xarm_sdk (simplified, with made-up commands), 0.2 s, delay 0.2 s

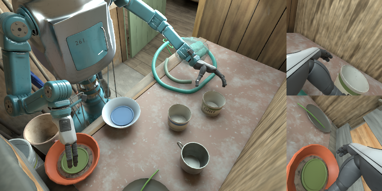R 447 -353 899, -6 -22 -97, 91 -42 4, 96, tips 15 -23 117, 21 116 117, 4 117 119. L 668 295 887, 63 -65 -42, -72 -69 0, 96, tips 17 21 118, 21 -115 119, 4 -115 120. Camera 854 -403 1546, -44 49 -75, 74 67 0
right.set_servo_cartesian([447.2, -352.6, 898.7, 177.5, 13.1, 64.5])
right.set_gripper_position(850)
right.move_thumb(15.0, -22.6, 117.0)
right.move_index(21.3, 116.0, 117.4)
right.move_middle(3.6, 116.6, 118.7)
left.set_servo_cartesian([667.8, 295.0, 887.0, 179.4, -64.9, -45.5])
left.set_gripper_position(850)
left.move_thumb(16.5, 21.4, 118.0)
left.move_index(21.4, -114.7, 118.7)
left.move_middle(3.7, -115.0, 120.1)

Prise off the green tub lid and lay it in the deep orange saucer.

right.set_servo_cartesian([454.7, -325.2, 958.5, 167.6, 8.5, 63.0])
right.move_thumb(14.9, -22.3, 117.1)
right.move_index(21.4, 115.7, 117.5)
right.move_middle(3.7, 116.6, 118.6)
left.set_servo_cartesian([643.1, 321.3, 924.5, 179.4, -64.9, -45.5])
left.move_thumb(15.5, 21.4, 118.0)
left.move_index(21.4, -114.5, 118.6)
left.move_middle(3.8, -114.3, 120.8)
